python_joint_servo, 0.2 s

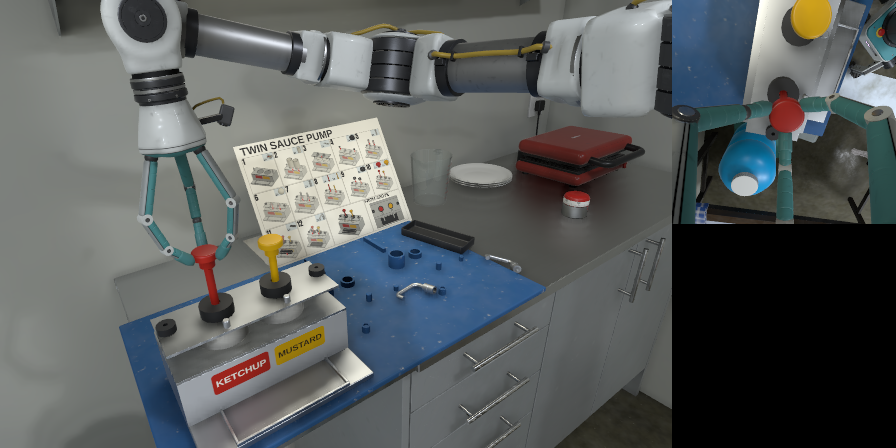R joints 81 52 -66 78 -98 107 97, 573 -322 243, -5 2 -100, -28 96 3, 30, tips 0 -19 197, 21 12 199, -17 11 198. Torso joints 497. Base. Camera 381 203 525, 1 -90 -43, -100 2 -6
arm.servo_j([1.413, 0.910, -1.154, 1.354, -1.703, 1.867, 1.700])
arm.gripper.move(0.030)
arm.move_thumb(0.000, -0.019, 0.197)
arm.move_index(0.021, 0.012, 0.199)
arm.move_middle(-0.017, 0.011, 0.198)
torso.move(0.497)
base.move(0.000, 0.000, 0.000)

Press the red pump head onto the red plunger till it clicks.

arm.servo_j([1.407, 0.911, -1.155, 1.355, -1.703, 1.861, 1.699])
arm.gripper.move(0.015)
arm.move_thumb(0.000, 0.008, 0.188)
arm.move_index(-0.015, -0.009, 0.182)
arm.move_middle(0.018, -0.010, 0.181)
